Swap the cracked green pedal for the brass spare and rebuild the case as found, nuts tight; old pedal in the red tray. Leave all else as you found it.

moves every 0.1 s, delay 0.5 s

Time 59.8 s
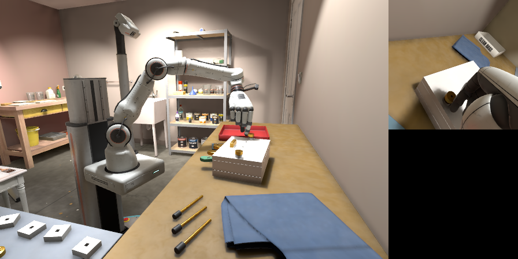C514 R561567510501600500506500400025t521533677i522597678m509562605r486557594l470555585e454492517

R508499488
Ri500499500
R499498500
Ri500499500
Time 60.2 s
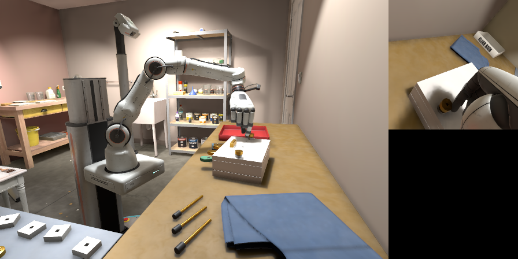C514 R562566503500600500505500400027t521533677i520600678m509562605r486557594l470555585e455492515

R498498500500502500500
R498499500500513500500
R499499500500526500500
R499500500500531500500
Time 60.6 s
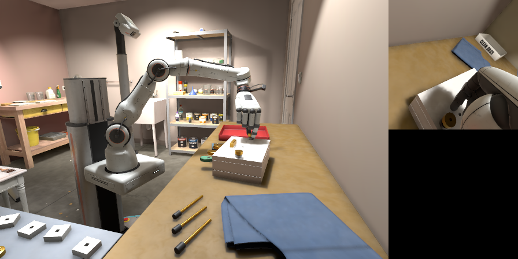C514 R567567498500600500505501400027t521533677i522600678m509562605r486557594l470555585e458494513

R499500500500530500500
R499501500500519501500
hold
R498500500
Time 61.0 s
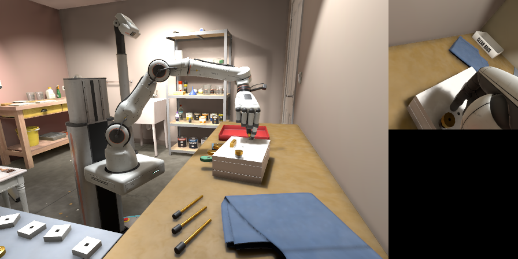C514 R566566498500600500497500400026t521533677i522600678m509562605r486557594l470555585e460495514

hold
R498499500500500500500
hold
Rt500506500i499494500
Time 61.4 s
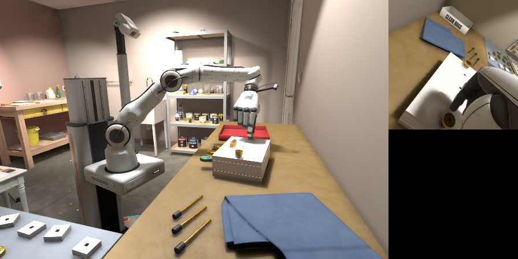C514 R567566498501600500459500409026t521533677i522600678m509562605r486557594l470555585e473507515

hold
Rt500506500i500493500
Rt500505500i500493500
Rt500505500i501493500
Rt500505500i501493500
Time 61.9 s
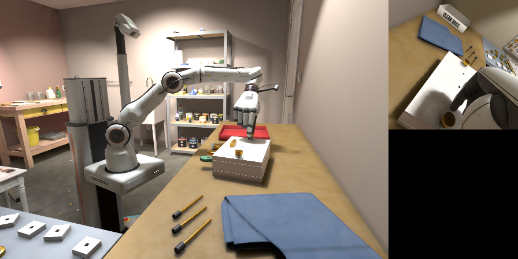C514 R566566499500600500458500409026t521534677i522600678m509562605r486557594l470555585e473507515

Rt500505499i500498499
Rt500502499i500495499
Rt500506498i501491497m500500498r500500498l500500499
Rt501510497i502486496m500499495r500500496l501500496
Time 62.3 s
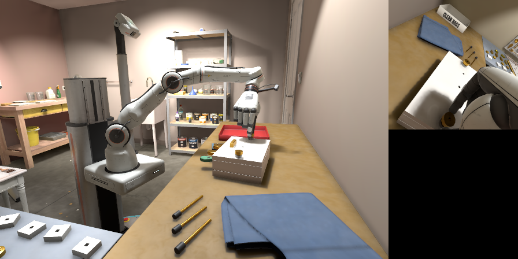C514 R566566499500600500458500409014t521541677i521591679m509562605r486557594l470555585e473507515

Rt501513497i502484496r500500496l501501496
R499498500i502485496m500500495r500500496l501501496
R499497500500494500500m500500495r500500496l501501496
R499497499500482500500r500500496
R499497499500472499500m500500496r499501496l500501497
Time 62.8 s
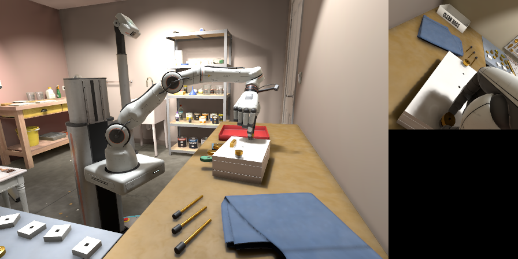C514 R566566498500600500458500409010t521544676i522588678m509562604r486557593l470555584e474507515

R499497500500468499500m500500496r499501496l500501497
R499497500501465499500
R499497500501461499500m500500496r500501496l500501497
R499497500501459498500
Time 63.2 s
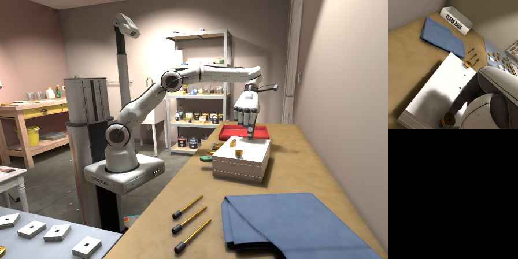C514 R567566498499600500464500407009t521545677i522588679m509562598r486557587l470556578e473506515

R499497500501457498500i502486496m500501496l500501498
R499497500501455498500r500502498
R499497501501460498500
R499497501501465498500
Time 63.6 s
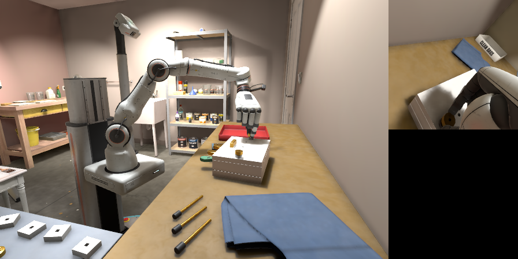C514 R567566498499600500514500401009t521544677i522587679m509562594r486558583l470558575e458494513

R499497501501469498500
R499497501501471498500
R499497501501472499500
R499497501501474499500
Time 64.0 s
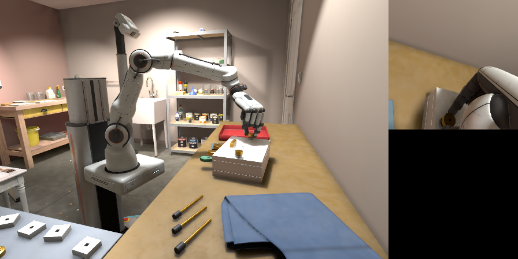C514 R567566498498600500571501430010t520545677i522588679m510563589r486559580l469559573e441484509

R499497501502476499500t504512497m500501500r499501499
R499497501502477499500
R499497501502476499500
R499497501501475500500
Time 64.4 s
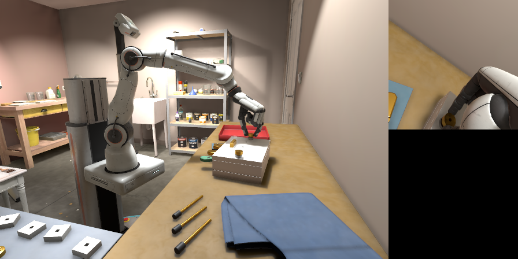C514 R567566498499600499595500470010t519545677i522588679m510563589r486560580l469559573e433481505

R499497501501475500500
R499497502502475500500
R499497502502473500500
R499497502501468500500
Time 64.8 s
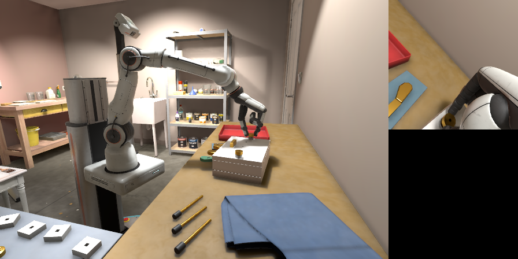C514 R567566498500600499600500507010t520544677i522587679m510564589r486561579l469559573e433481502

R498497502501466500500
R498497501502464501500
R498497501502462501500
R498497501501460501500t504514496i502489496
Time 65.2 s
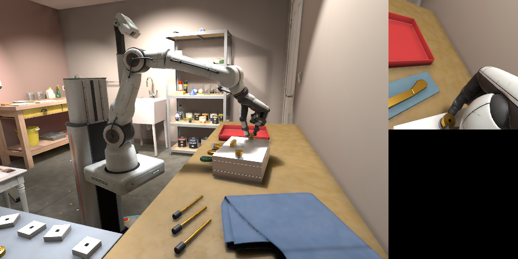C514 R567566498500600499590500544011t520544677i522587679m510564589r485561579l469559573e438483499

R498497502501463502500
R498499501501469502500
R498501500500471502500
R498500498499472502500
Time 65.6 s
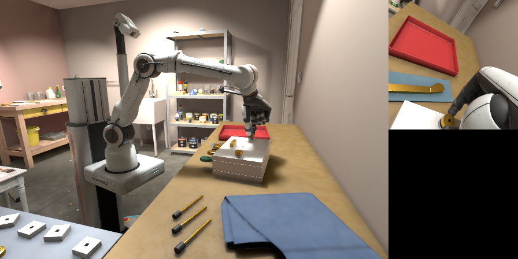C514 R567566498501600499555500583011t521543677i522586678m510564589r485561579l469559573e451489494

R498501499499483503500
hold
R497500499500500502500t501513497i502487497
R498500499500500501500
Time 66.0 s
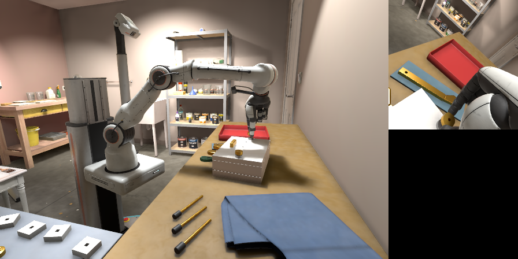C514 R567565499503600500505499600011t523544677i522587678m510564589r485561579l469559573e467502490

hold
hold
R497492496500503500500
R495485492500507500500
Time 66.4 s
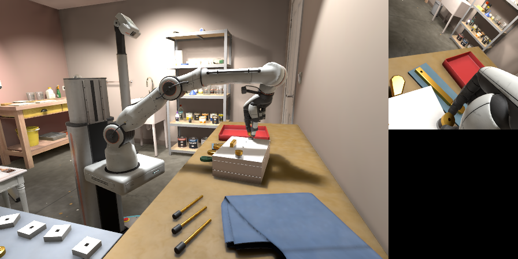C514 R567565499501600500484500599011t523544676i522587678m510564589r485561579l469559573e477513489

R493486485500512500500
R492494481500516500500
R491499478500518500500
R490499477500518499500
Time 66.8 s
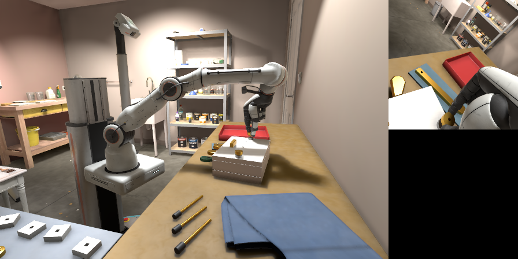C514 R567565499500600500484500599010t523544677i522587679m510564589r485561579l469559573e477514489

R490498476500518499500
R490498477500518499500
R490498477499518499500
R490498477499519499500t500513497
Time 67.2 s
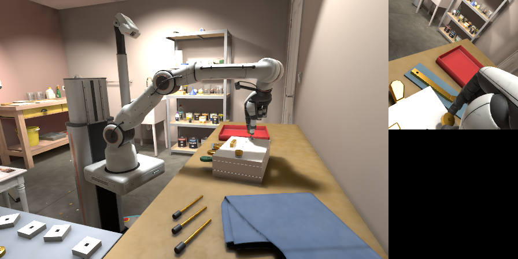C514 R565561492500600500504500600010t523544677i522587679m510564589r485561579l469559572e471507487

R491498477500519499500
R491499477500518499500
R490499477499518500500
R490498478499518500500
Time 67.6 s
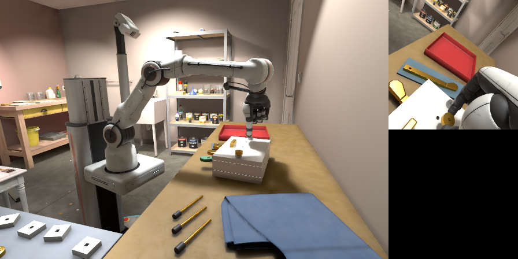C514 R561561482500600501531500595010t523544677i522587679m510564589r485561579l469559573e460498485

R491498478499518499500
R491499477499519499500
R490498477499519499500
R490498477499518500500
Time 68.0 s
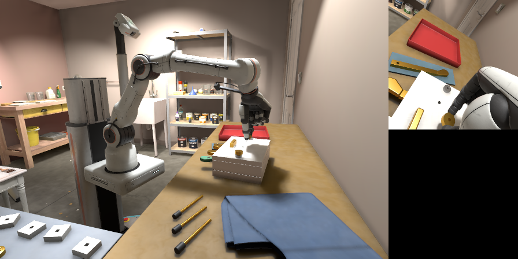C514 R557561472500600501557499582010t521544677i522587679m510564589r485561579l469559573e450491485

R491499478499517500500
R491499478499518500500
R490498477499519499500
R490498478499518499500
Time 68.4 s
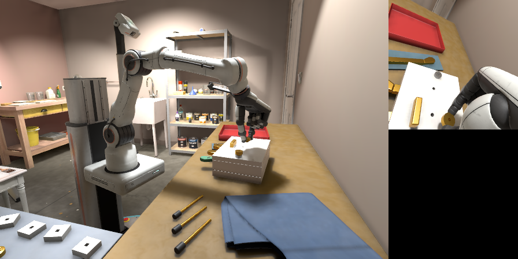C514 R554561462500600501578500562010t521544677i522587679m510564589r485561579l469559573e442487486

R491499478499518500500
R491499478499518500500
R491498478499518500500
R490499478499518500500
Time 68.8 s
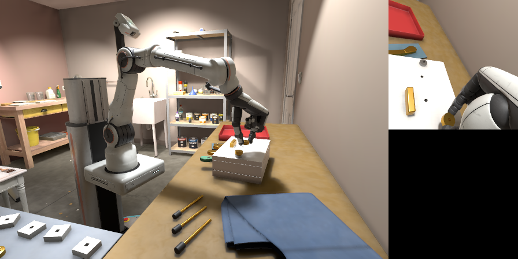C514 R550561452500600500592500538010t521544677i522587679m510564589r485561579l469559573e435484488

R491499477499519500500
R491499478499519500500
R491499478499518500500
R491500478499518500500
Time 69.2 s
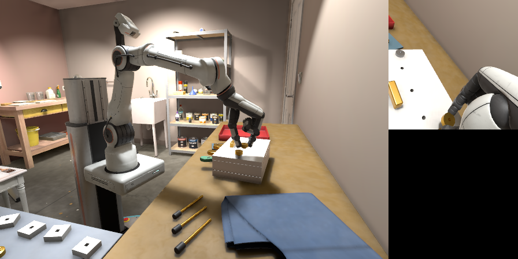C514 R546561442501600501599499511010t521544677i522587679m510564589r485561579l469559573e430482490

R491505477499518501500
R491512478499518501500
R491527480499517501500
R493539483498515500500
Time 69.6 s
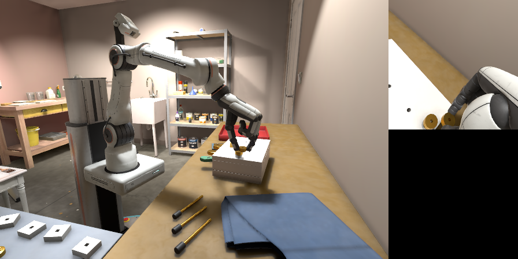C514 R543561432501600501598499482010t521544677i522587679m510564589r485561579l469559573e426480491

R495544489498510500500t503513497
R497541495499505500500
R498535498
R499524500
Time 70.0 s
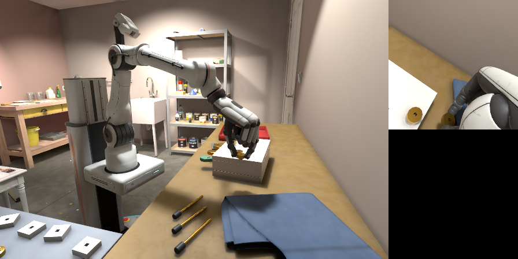C514 R539565422501600501590500456010t521544677i522587679m510564589r485561579l469559572e425480492

R499516501
R499511501
R499506501
hold
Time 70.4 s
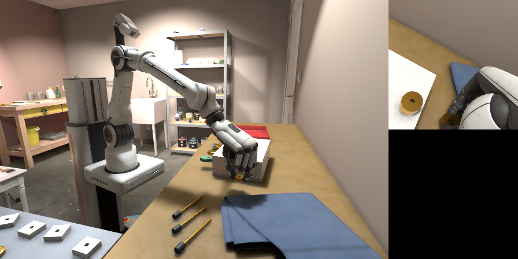C514 R538583418501600501583500445010t522544677i522587679m510564589r485561579l469559573e429481489

hold
hold
Rt501513496
hold
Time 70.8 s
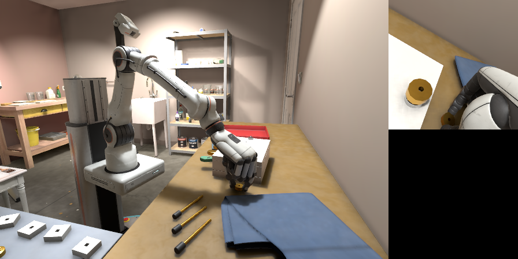C514 R538590418501600500583500445010t523544677i522587679m510564589r485561579l469559573e431482487

hold
hold
R499500500t500509498i501490497
Rt500503499i500497499
Rt500499500i500501500
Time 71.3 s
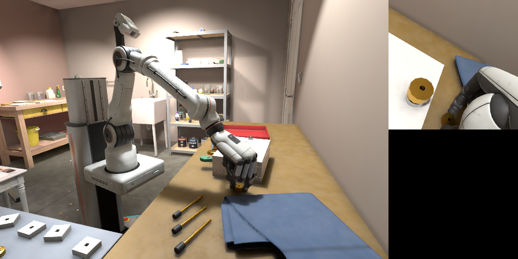C514 R538590418501600500583499445010t523544677i522587679m510564589r485561579l469559573e431483487

Ri500502500
Rt501499500i500502500
Rt501498500i500503500
Rt500494500i499507500m500499502r500499502l500499502
Rt499490500i499512500m499501505r501496504l501498505
